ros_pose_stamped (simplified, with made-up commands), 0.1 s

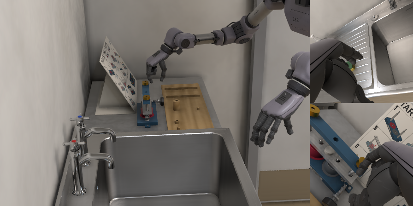R 493 -528 134, 2 0 -100, 100 -7 2, 24, tips 15 18 124, 23 70 125, 5 44 74, -11 40 66, -27 38 59. L 519 425 293, 0 0 -100, -100 0 0, 96, tips 15 12 123, 26 -105 124, 5 -106 125, -16 -106 122, -40 -102 103. Base. Camera 1269 1410 923, -34 -85 -40, -92 38 -3
right_pose: {position: {x: 0.4930, y: -0.5277, z: 0.1345}, orientation: {x: 0.733, y: 0.680, z: 0.008, w: 0.009}}
right_gripper: {position: 0.0235}
right_thumb: {thumb_x: 0.0153, thumb_y: 0.0182, thumb_z: 0.1240}
right_index: {index_x: 0.0225, index_y: 0.0696, index_z: 0.1247}
right_middle: {middle_x: 0.0050, middle_y: 0.0438, middle_z: 0.0743}
right_ring: {ring_x: -0.0113, ring_y: 0.0403, ring_z: 0.0656}
right_little: {little_x: -0.0271, little_y: 0.0377, little_z: 0.0591}
left_pose: {position: {x: 0.5194, y: 0.4246, z: 0.2926}, orientation: {x: 0.707, y: -0.707, z: 0.000, w: 0.000}}
left_gripper: {position: 0.0960}
left_thumb: {thumb_x: 0.0150, thumb_y: 0.0120, thumb_z: 0.1231}
left_index: {index_x: 0.0259, index_y: -0.1054, index_z: 0.1244}
left_middle: {middle_x: 0.0050, middle_y: -0.1062, middle_z: 0.1253}
left_ring: {ring_x: -0.0161, ring_y: -0.1063, ring_z: 0.1217}
left_little: {little_x: -0.0397, little_y: -0.1020, little_z: 0.1032}
base: {forward: 0.0000, left: 0.0000, turn_left: 0.000}

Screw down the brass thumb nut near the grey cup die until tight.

right_pose: {position: {x: 0.5074, y: -0.5105, z: 0.1350}, orientation: {x: 0.732, y: 0.681, z: 0.009, w: 0.008}}
right_gripper: {position: 0.0254}
right_thumb: {thumb_x: 0.0154, thumb_y: 0.0183, thumb_z: 0.1240}
right_index: {index_x: 0.0235, index_y: 0.0737, index_z: 0.1257}
right_middle: {middle_x: 0.0050, middle_y: 0.0432, middle_z: 0.0736}
right_ring: {ring_x: -0.0115, ring_y: 0.0401, ring_z: 0.0654}
right_little: {little_x: -0.0273, little_y: 0.0376, little_z: 0.0591}
left_pose: {position: {x: 0.5198, y: 0.4245, z: 0.2928}, orientation: {x: 0.707, y: -0.707, z: 0.000, w: 0.000}}
base: {forward: 0.0001, left: -0.0001, turn_left: 0.000}
